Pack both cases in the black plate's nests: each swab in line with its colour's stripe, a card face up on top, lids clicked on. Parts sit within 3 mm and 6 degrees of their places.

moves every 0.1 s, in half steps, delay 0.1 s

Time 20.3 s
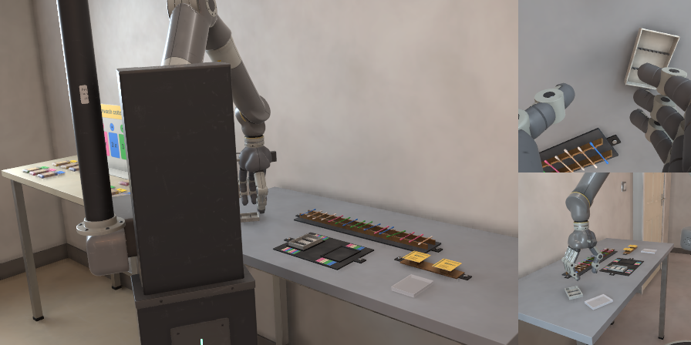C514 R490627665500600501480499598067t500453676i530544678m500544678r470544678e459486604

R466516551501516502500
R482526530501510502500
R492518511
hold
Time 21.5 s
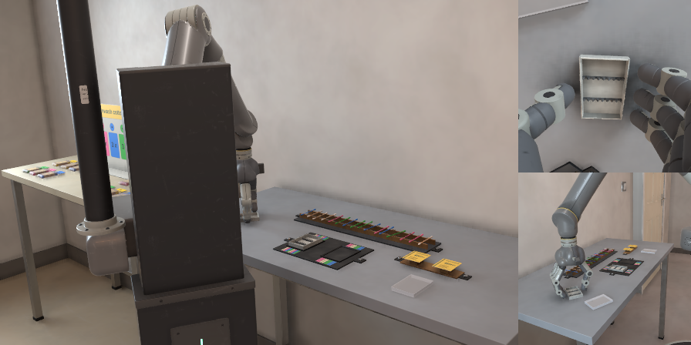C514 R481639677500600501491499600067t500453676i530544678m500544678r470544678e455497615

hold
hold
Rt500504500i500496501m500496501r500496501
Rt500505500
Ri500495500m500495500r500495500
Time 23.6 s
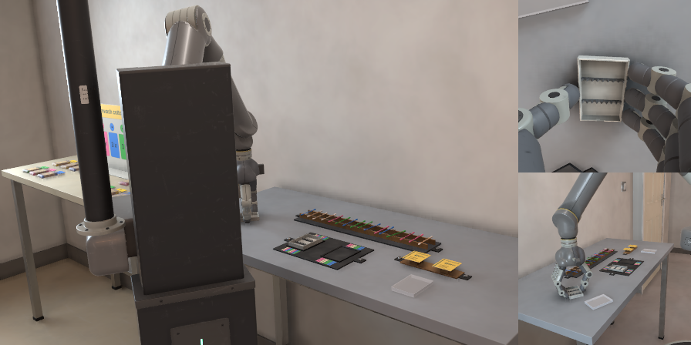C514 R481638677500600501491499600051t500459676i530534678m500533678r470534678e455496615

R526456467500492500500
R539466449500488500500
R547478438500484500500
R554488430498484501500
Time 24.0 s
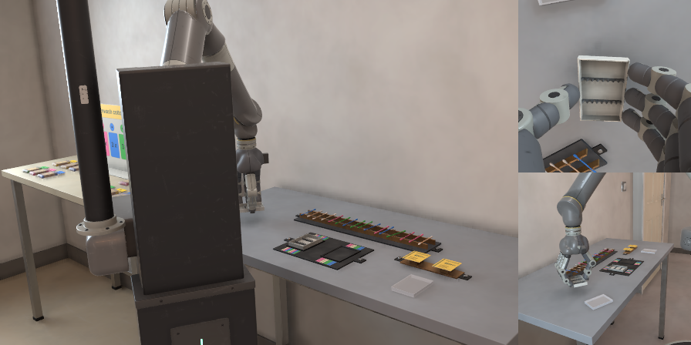C514 R487629670500600502485498599051t500459676i530534678m500533678r470534678e457488607

R559494422498482501500
R562498419500482500500
R562500419499482498500
R562500419497480499500
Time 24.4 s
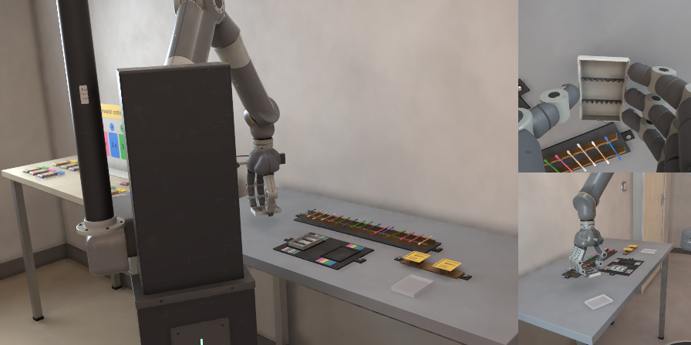C514 R499627653499600502472498596051t500459676i530534678m500533678r470534678e466482598

R560500420498480501500
R562500419498482501500
R563500418499482498500
R563500418499482498500
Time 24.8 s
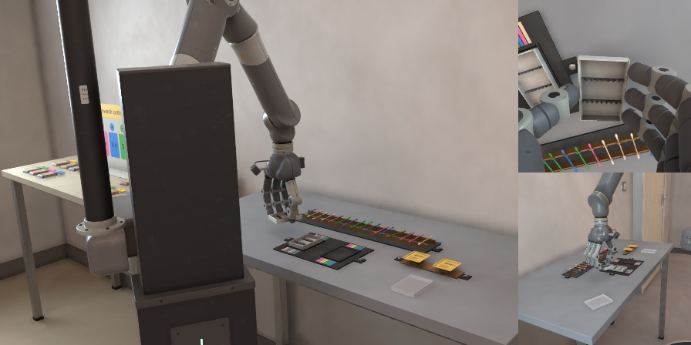C514 R513627635499600502457498590051t500459676i530534678m500533678r470534678e474479589

R562500419500482500500
R562500419498480501500
R562500419497480499500
R560502420499482498500
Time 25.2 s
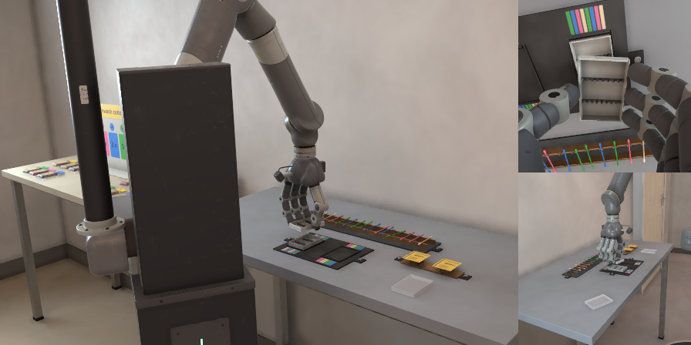C514 R527627617499600501444498583051t500459676i530534678m500533678r470534678e483478580

R558504421500482500500
R556510426500484500500
R548520437499486498500
R530530458497490499500e533518499
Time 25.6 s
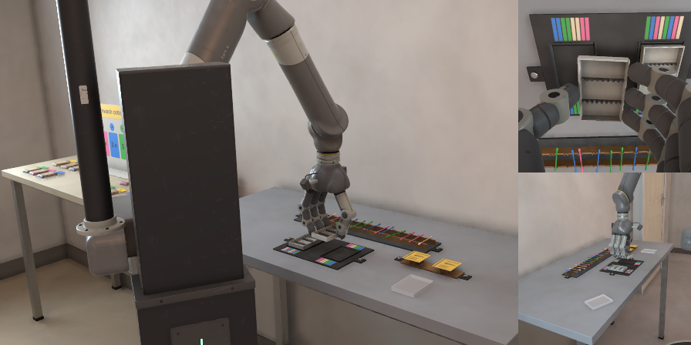C514 R540628599499600502433498574051t500459676i530534678m500533678r470534678e491478572

R517534480e529520508
R506524495500498500500e517512507
hold
hold
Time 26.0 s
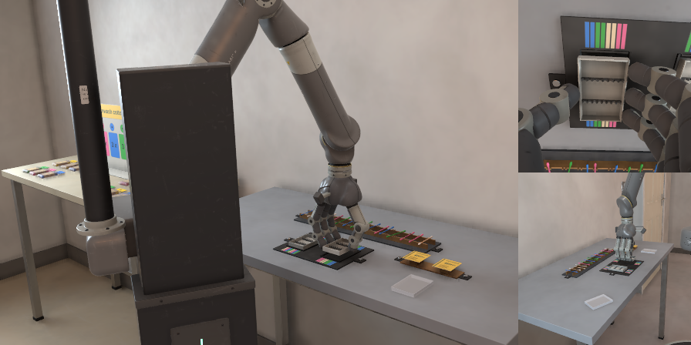C514 R545635593499600501430498571051t500459676i530534678m500533678r470534678e498482572

R500498500
R500502500
R501510502
R500518504
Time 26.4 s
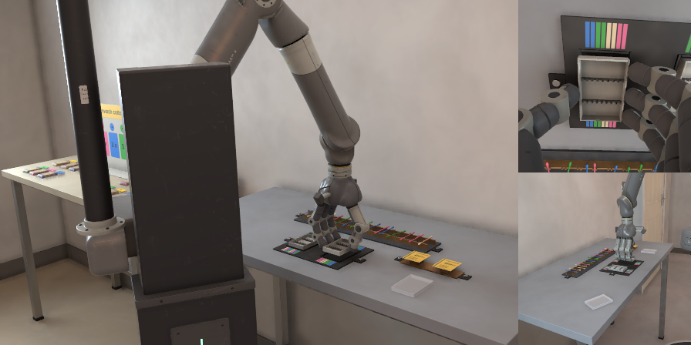C514 R545635593499600501429498571051t500459676i530534678m500533678r470534678e498482572

R502518504
R500514500t500502500r500499500
R500508500t500501500i500499500m500499500
Rt500499500i500501500m500501500r500501500
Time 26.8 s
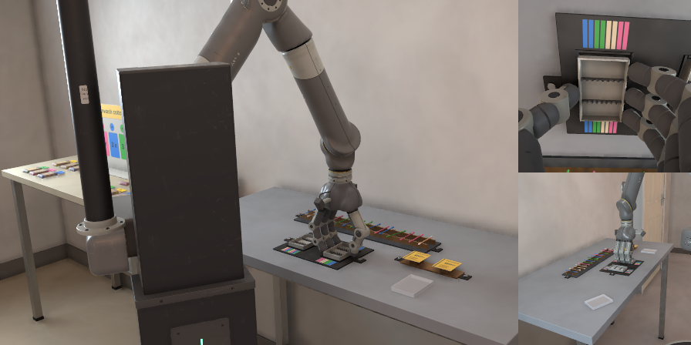C514 R545638594499600501429498571051t500459676i530534678m500534678r470534678e500484573

Rt500498500i500502500m500502500r500502500
Rt500496500i500504500m500504500r500504500
Rt500495500i500505500m500505500r500505500
Rt500493500i500508500m500508500r500507500
Rt500492500r500506500
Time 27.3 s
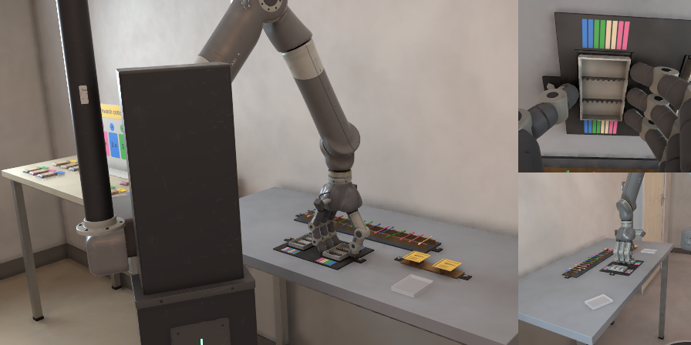C514 R545639594499600501429499571056t500457676i530537678m500537678r470537678e500484574

hold
Rt500495500
hold
hold
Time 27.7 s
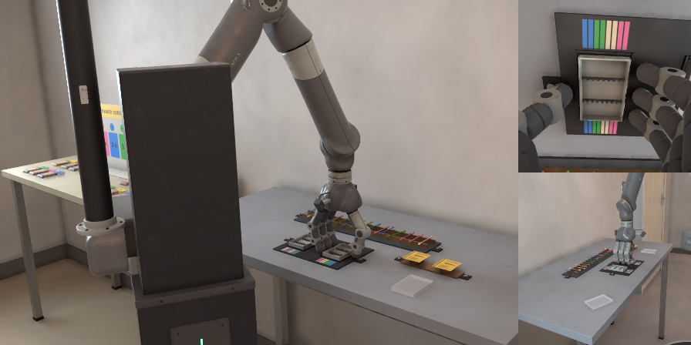C514 R545639594499600501429499571069t500450675i530543678m500543678r470543678e500484574

Rt500498501
Rt500499501
hold
R499498498t500497500i500503500m500503500r500503500
R500478500t500497500
R500454500t500501500
R498446501t500503500
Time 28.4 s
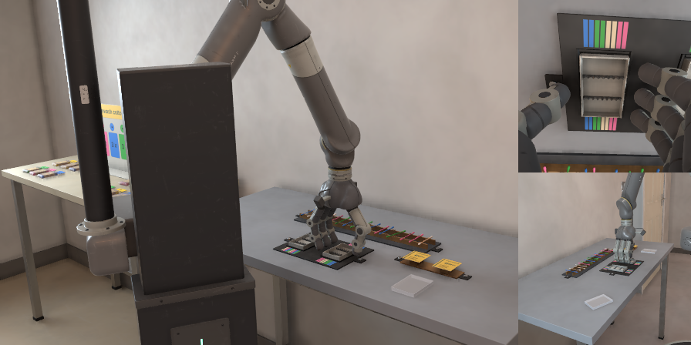C514 R545635594499600501429499571074t500448676i530545678m500545678r470545678e499483573

R500454500
R502472499
Rt500502500
hold
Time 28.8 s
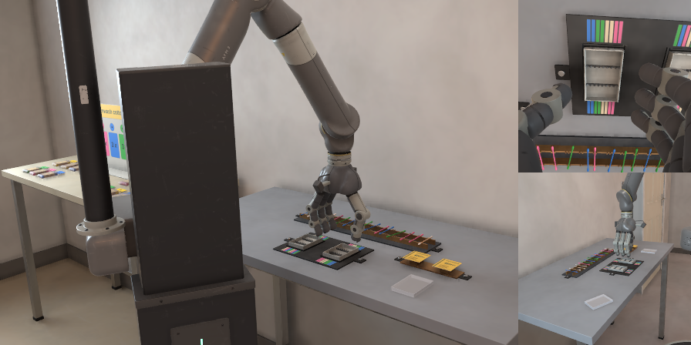C514 R545627594499600501429499571072t500450676i530546678m500546678r470545678e493478569

hold
hold
Ri500501500m500501500r500501500
Rt500494502i500513502m500507502r500513502
Rt500479504i500535501m500521504r500535501
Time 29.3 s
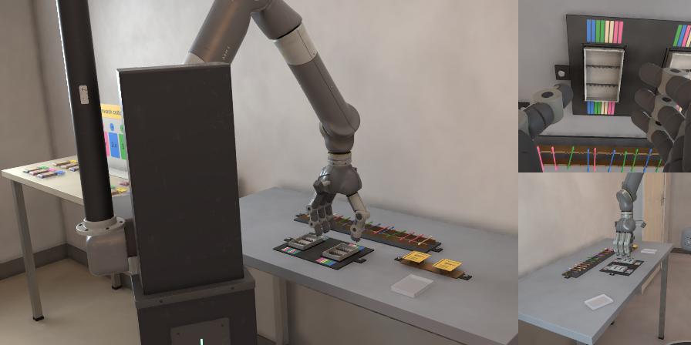C514 R545627594499600501429499571071t500451676i530546678m500546678r470546678e493478569

Rt500465502i500557492m500535502r500557492
Rt500464498i500553486m500536498r500553486
Ri500539482m500524496r500539482
Rt500486496i500518489
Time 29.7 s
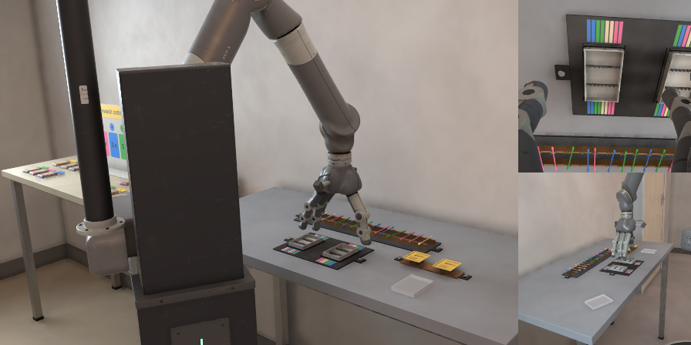C514 R545627594499600501429498571144t500417679i530606671m500584680r470606670e493478569

Ri500514489r500513491
Rt500496499r500508494
Rt500503500m500496500r500505496
R507500501t500512500m500488500
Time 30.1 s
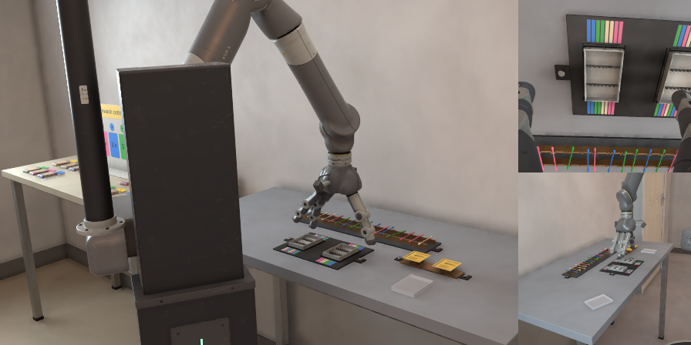C514 R545627594499600501429498571152t500407676i530623658m500590678r470623659e493478569

R517500502503500501500m500488500
R526500502504500503500t500510499m500489499r500503497
R531500504t500508499m500489499
R539500505504500503500t500507500m500489500
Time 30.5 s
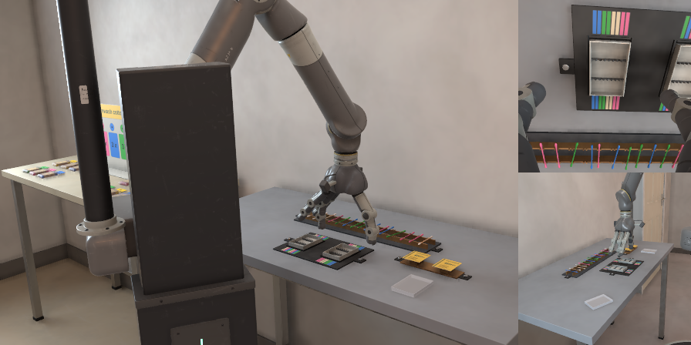C514 R549627594498600503429497571130t500421676i530624657m500575678r470622660e495479569

R543500505505500504500t500506500m500488500
R547500505505500504500t500507500m500487500
R547500505505500504500t500507500m500488500
R547500505505500504500t500508499m500488500
